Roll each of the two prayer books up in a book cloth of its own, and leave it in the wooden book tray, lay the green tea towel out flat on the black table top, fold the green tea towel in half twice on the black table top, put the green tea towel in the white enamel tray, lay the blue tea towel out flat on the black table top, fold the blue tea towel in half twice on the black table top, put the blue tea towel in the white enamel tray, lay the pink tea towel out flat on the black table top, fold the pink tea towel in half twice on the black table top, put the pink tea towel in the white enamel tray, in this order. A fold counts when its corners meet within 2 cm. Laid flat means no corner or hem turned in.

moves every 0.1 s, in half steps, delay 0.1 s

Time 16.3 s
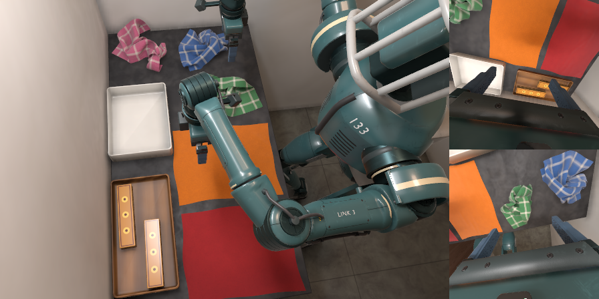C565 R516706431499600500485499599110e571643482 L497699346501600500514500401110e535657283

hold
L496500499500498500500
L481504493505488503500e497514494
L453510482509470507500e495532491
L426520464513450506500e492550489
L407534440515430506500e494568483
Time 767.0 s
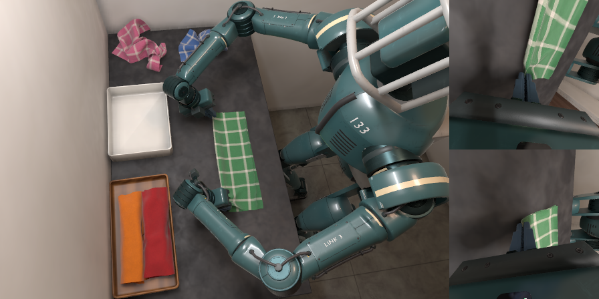C565 R503761401552585507584448512002e526699449 L516762320552585509584447513003e541692267

R475502497500498502500 L479500497498502502500
R488500500 L488500498
hold
hold
R500500500
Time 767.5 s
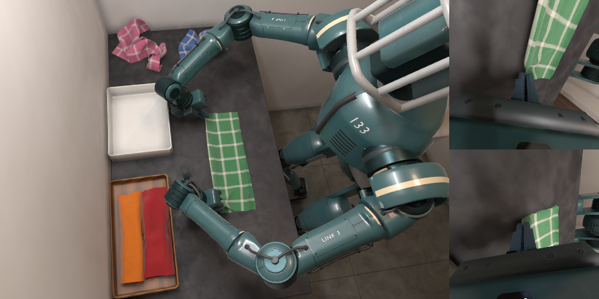C565 R500761400551586508585448513002e525699446 L513762320551586508585448512003e540692269

R500500500500500500510 L500502498500500500510
R500500500500500500507 L500500498500500500507
hold
hold
R500500500500500500509 L500500502500500500509
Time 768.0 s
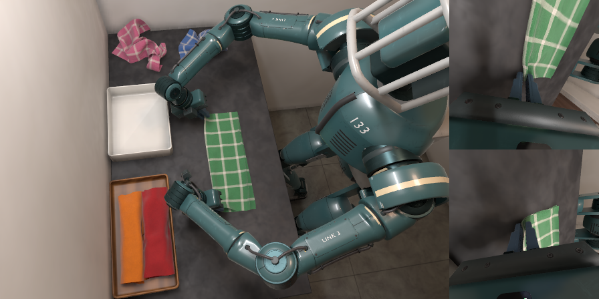C565 R500761401551586508585448513009e525699446 L513762319551586508585448512009e540692269

R500498500 L500498502
R500496500500500500511 L500496500500500500510
R496492499 L496492499
R492490499498498502500 L492490499500498502500
R488484498497496505500 L488486500501498504500
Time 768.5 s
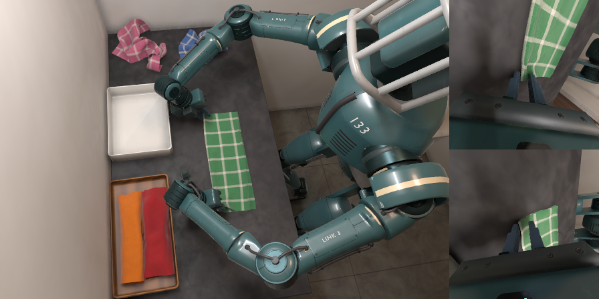C565 R498759400550586507585449514020e525698446 L512761319550586508585449513019e540691269

R484480498497494505500 L484482498499500506503
R484480498497494505500 L484480498499500506500
R486482498495492505504 L486480498499500506500
R490484497493490507500 L490484497499500506500
R491486495493488507506 L492486497499500506504
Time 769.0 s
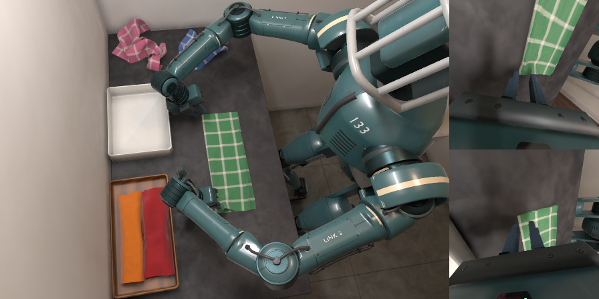C565 R495754400546589507586454522024e524696447 L508756319546589507588454513022e539688268

R491488495493486507500 L493486495499500506500
R493488495491484505500 L495486495499500508500
R495488495491482505500 L495488495499500508500
R495490495491482507504 L495490495499500508504
R495492495493486505500 L497492496499500506500
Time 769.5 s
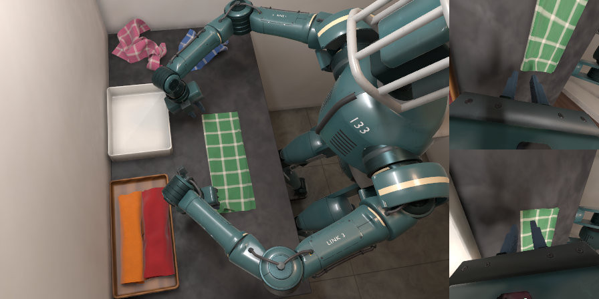C565 R493751398538592506584463539030e524694448 L506752317538592506591461514030e540685265

R497494496494490503500 L499494496499500504500
R500498498496494503500 L498496498
R500500500
hold
hold
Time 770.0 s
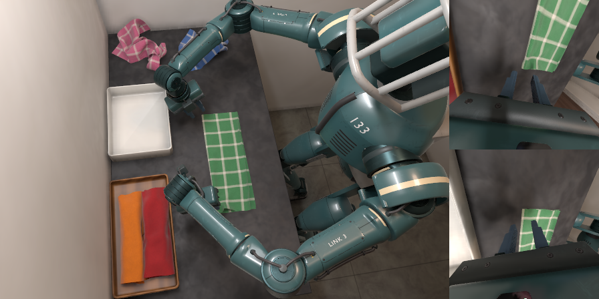C565 R493750398537593505583465543030e524694449 L506752317537593506592462514030e541684265

L508502501501500504500
L519502504499500508500
L527502504497500510500
L531502504498500512500
L533502506498500514500
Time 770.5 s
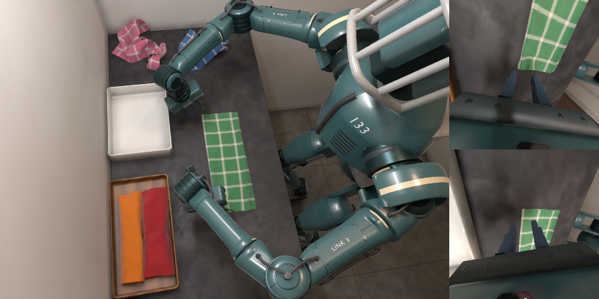C565 R493750398537593505583465543030e524694449 L512752318529596504595471514030e543683260

L535504507498500514503
L537504507498500514500
L539504507498500516500
L537504507498500516500
L535504507498500514500
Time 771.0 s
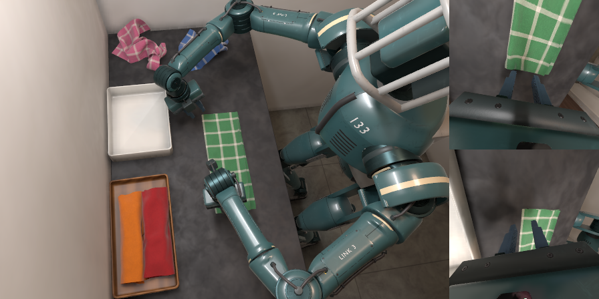C565 R493750398537593505583465543030e524694449 L523753320514599502598486515033e548682253

L531504506500500512500e507490491
Re498490500 L527506504499500510500e505492489
L523508503499500508500
L521510505499500508500
L521512503497500508500
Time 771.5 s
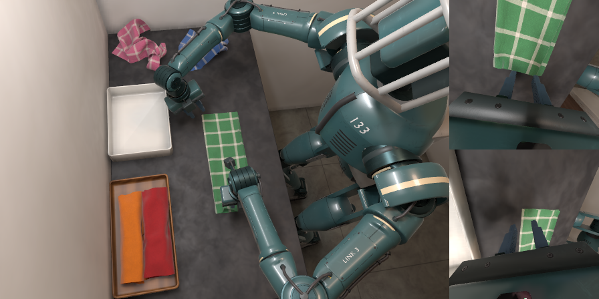C565 R493750398537593505583465543030e524693449 L529755321506600501599494515033e549681251

L521512503499500506500
L517514504499500506500
L515514504499500506500
L515514504499500506500
L515512504501500506500
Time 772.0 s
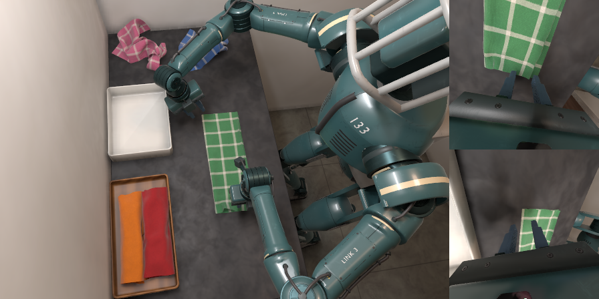C565 R493750398537593505583465543030e524693449 L534759322499600500599501515033e550684251

L510510503501500504500
L508508501
hold
hold
hold
L496500499500500500506
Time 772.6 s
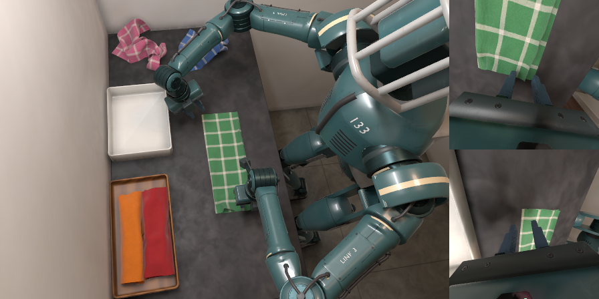C565 R493750398537593505583465543030e524693449 L536760322498600500599502515033e550685251

L490500497500500500516
L484500498
L482498498500500500516
L481498497
L479500497500500498515
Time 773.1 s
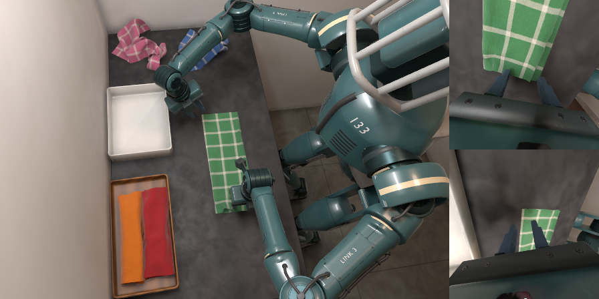C565 R493750398537593505583465543030e524693449 L531760322498600500599502515065e550684251

L477500497
L477498497500500500512
L479498497500500500500
L481500497500500498504
L484500498
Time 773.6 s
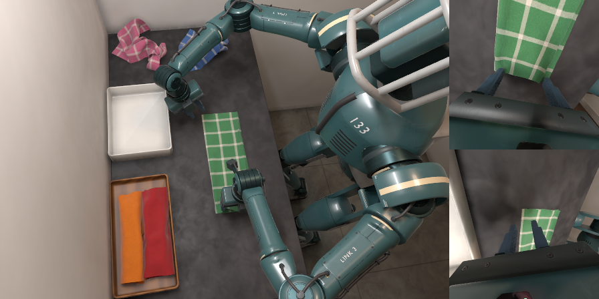C565 R493750398537593505583465543030e524693449 L526760321499600500599501515085e549684252

L488500498
L490500497
L492502499
L494504499
L494506499
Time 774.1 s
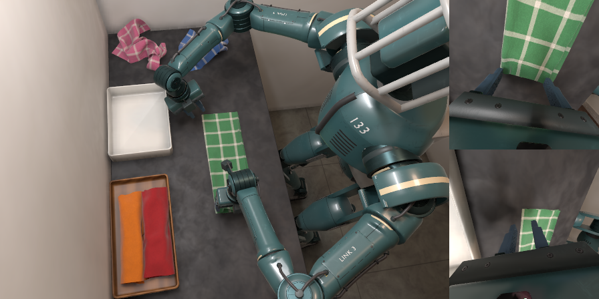C565 R493750398537593505583465543030e524693449 L523761320499600500599501515085e549684253

L494508499
L498508500
L500508500
L500508500
L500510500
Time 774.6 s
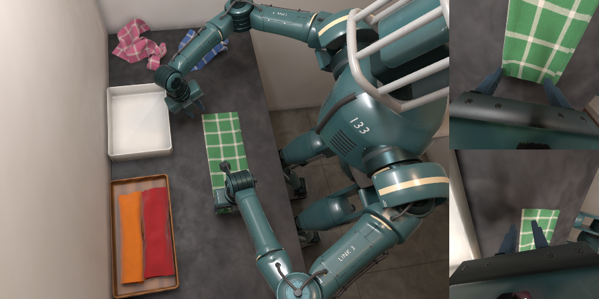C565 R493750398537593505583465543030e524693449 L522763320499600500599501515085e548685253

L500510500
L500508498
L500506498
hold
hold
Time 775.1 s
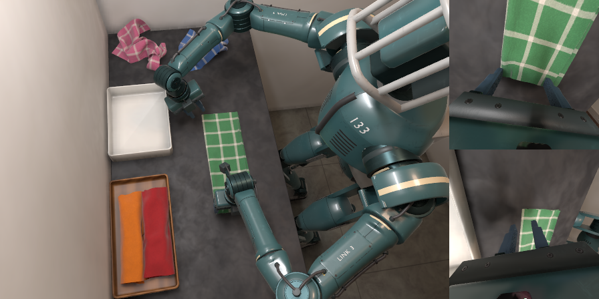C565 R493750398537593505583465543030e524693449 L522765320499600500599501515085e548686253

hold
hold
L500502500
L500504500
L500506500
hold
L500506500
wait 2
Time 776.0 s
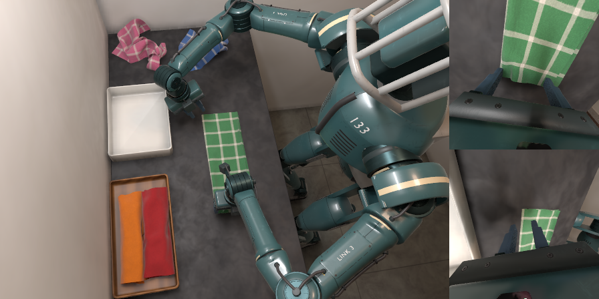C565 R493750398537593505583465543030e524693449 L522765320500600500599500515085e548687253

L500504500500500500500
hold
L500504500500500500500
hold
hold
hold
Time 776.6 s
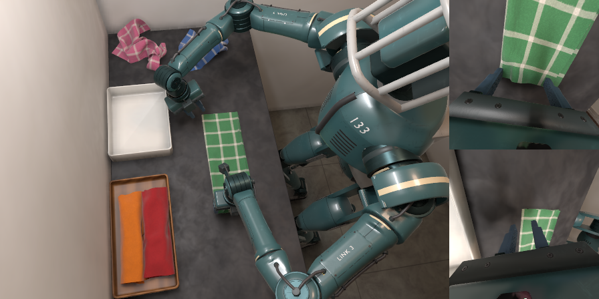C565 R493750398537593505583465543030e524693449 L522765320501600500599499515085e548687253

L500504500500500500503
L502504500
L504504501500500500505
L506504501
L506504501498500502503
L506504501
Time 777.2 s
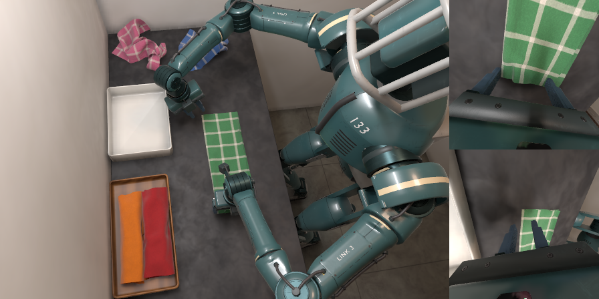C565 R493750398537593505583465543030e524693449 L523765320501600500599499515095e548687253

hold
L502504500500500500500
hold
hold
L502498500
L502492500
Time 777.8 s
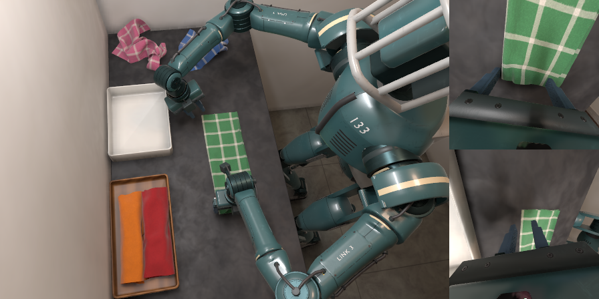C565 R493750398537593505583465543030e524693449 L524765321501600500599499515095e548687253

L500488500
L500486498500500500496
L502490500
L502494502500500500493
L504496501
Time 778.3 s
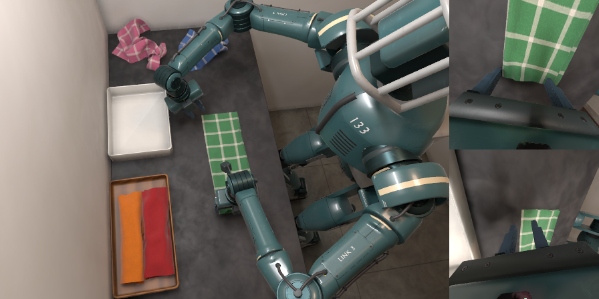C565 R493750398537593505583465543030e524693449 L524762321501600500599499515085e549685253

L506496501500500500494
L506498501
L504498501500500500497
L504500499
L504500499
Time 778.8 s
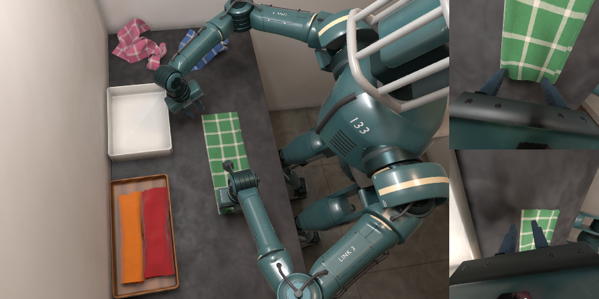C565 R493750398537593505583465543030e524693449 L525762321501600500599499515076e549685253

L504502501
L502506502
L502510500
L500510500
L500510500
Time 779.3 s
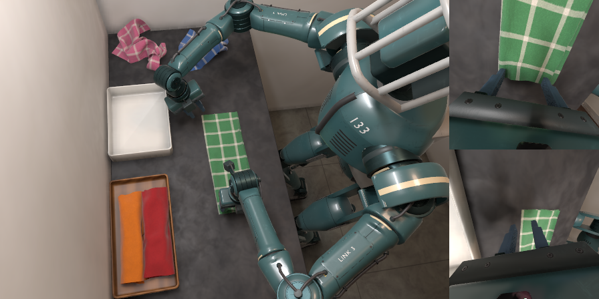C565 R493750398537593505583465543030e524693449 L526763321501600500599499515076e549686253

L500508500
hold
hold
hold
L500502500
L500504500
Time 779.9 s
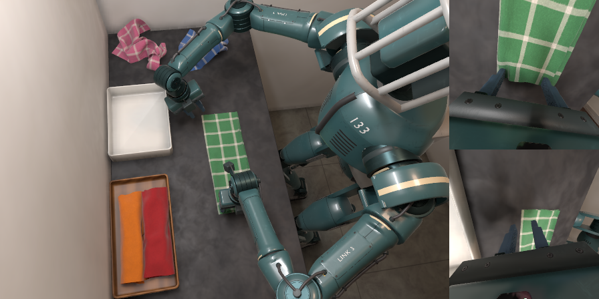C565 R493750398537593505583465543030e524693449 L526764321501600500599499515076e549687253

L500506500
L500506500
L500506500
hold
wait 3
L502506500502500500500
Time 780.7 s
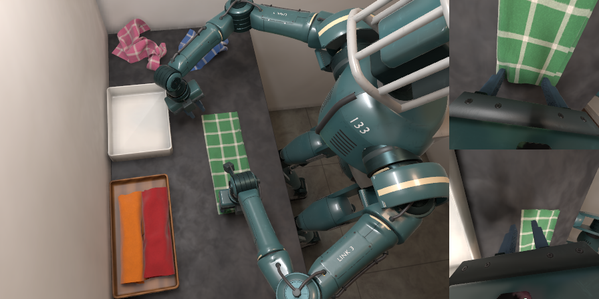C565 R493750398537593505583465543030e524693449 L526765321501600500599499515076e549687253

L502504500502500500504
L504504499
L504506499500500500506
L504504499
L506504499500500498504
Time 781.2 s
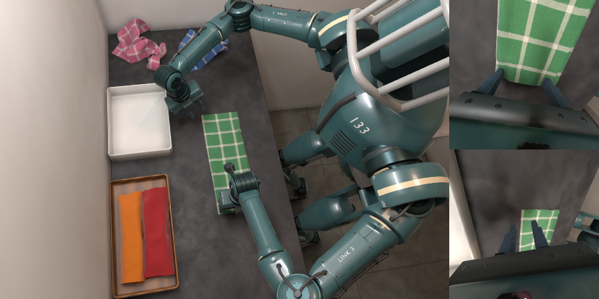C565 R493750398537593505583465543030e524693449 L527765321501600501599499515086e549687253

L506506501
hold
L504504499
hold
hold
R504498499498496502500 L504498499
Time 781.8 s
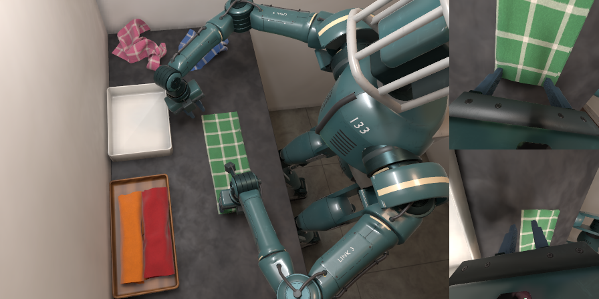C565 R493750398537593505583465544030e524693449 L527765321501600501599498515086e549687253

R510498499497490505500 L504492499
R514496500495486509500 L500484500498500500500
R516494502493484511500 L500480502
R518496502491482511500 L500480502
R518498500493482511503 L498480500
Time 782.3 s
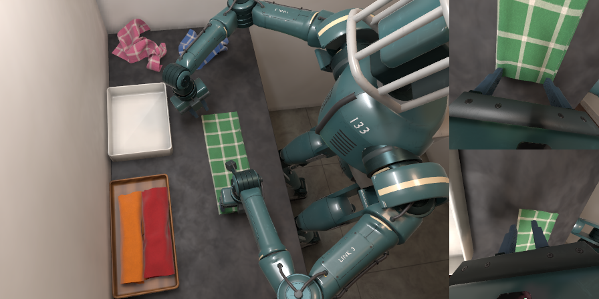C565 R497749398528596505579474555030e527692454 L527761321502600500599499515087e549685252

R518498500493484509500 L498482500500498500500
R518498498493482509500 L496486503500494498497
R520500499493482511500 L493488505500490498500
R522500497494482513500 L491488505500486498500
R522500497496480513500 L488488504500482498500
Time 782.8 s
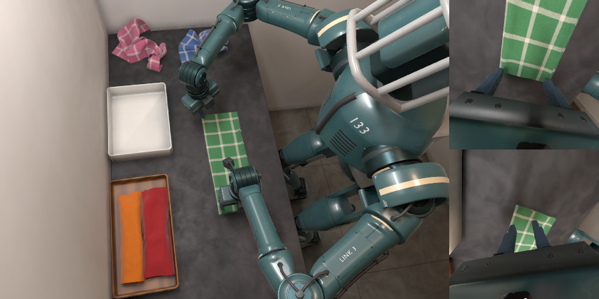C565 R503749398516599503570487571033e531692460 L526757322503600500597497523084e548684253

R524500495495480511503 L485488506500478498494
R525500494495480511500 L483488508500474498500
R524500495496480513500 L481488509500470498497
R524500495496478513500 L481488509500468498500
R525500493496478513500 L479490509500468498496
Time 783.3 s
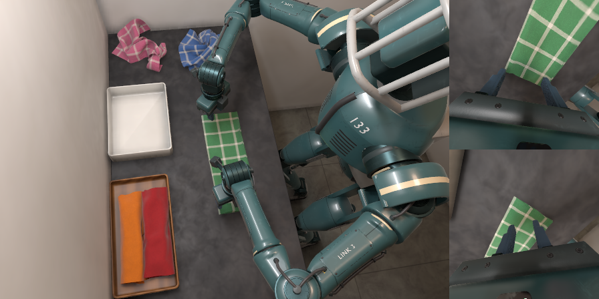C565 R509749396504600501555497583036e534692465 L521754324505600500587495548071e546683255

R525500493498478512500 L479492511500466498500
R525500493500478512500 L480492513500466498496
R525500491499480510503 L479492511497466496500
R525500489497480510500 L482494513497464496497
R523500489499478510500 L482494515498464498500
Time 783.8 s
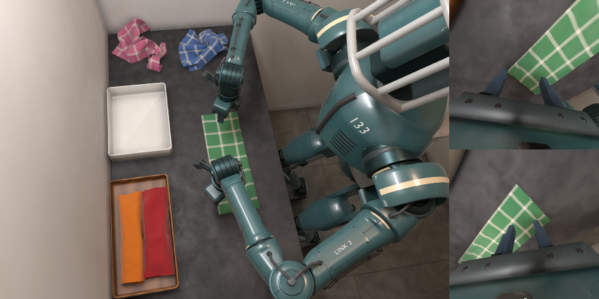C565 R516749394492600499537504593039e537692467 L515752327508600501567494574064e543683260

R523500489501480510500 L484496514500466498497
R523500489501480508500 L486498514500468498500e490492516
R521500489501480508500 L490500516498470498496e490492516
R520502487501480508500 L491498519498470498500e490498517
R520502483501480506503 L491500519498468498497e491506519
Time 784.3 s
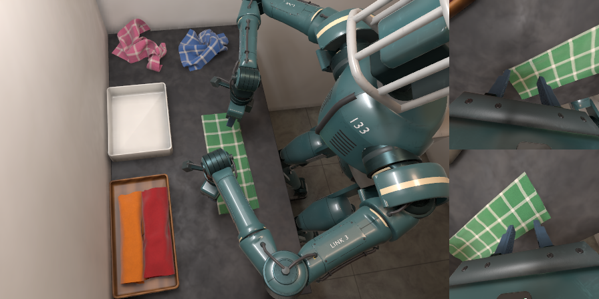C565 R521749391485599498520505598039e536693466 L512751331509600501544495590057e541683264

R522504481501480506500 L491502523498468498500
R523506479503480506500 L491504525498466498496
R523506477503478506500 L492504529496466499500
R523508475503480506500 L492506529496466499500
R521510475503482506500 L492508529498470500500
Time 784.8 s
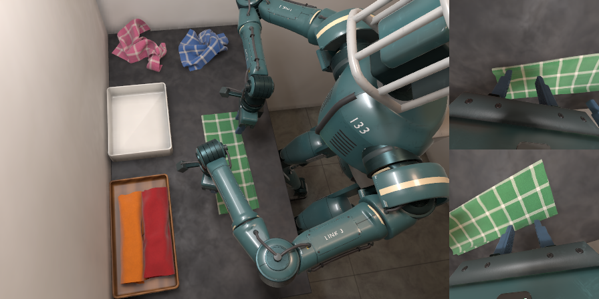C565 R528751384479598497499503600042e533696461 L509752339511599501511498599050e537684272

R517510474503484504500e480506470 L494506529498474500497
R513508474502488502500 L496506527498478500500
R509506477502492502500 L496506527498484500500
R507508477502494502500 L495508525500488500500
R503508477 L497508525500492500500
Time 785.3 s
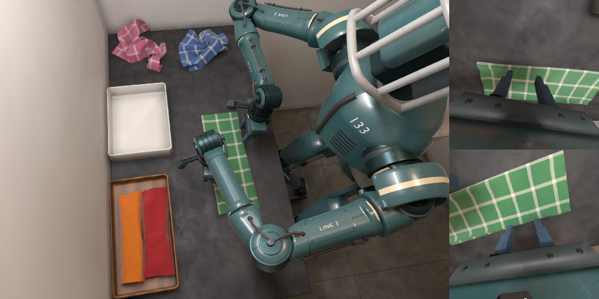C565 R531753377477597497490500599042e528698453 L508754347511599502494499600047e535686278

R503508477500496500500 L499508524500494500500
R503508477500496500500 L499508524500494500500
R501508478 L499510524500496500500
R501506478500498500500 L499510524500496500497
R501506480 L501510524500496500497
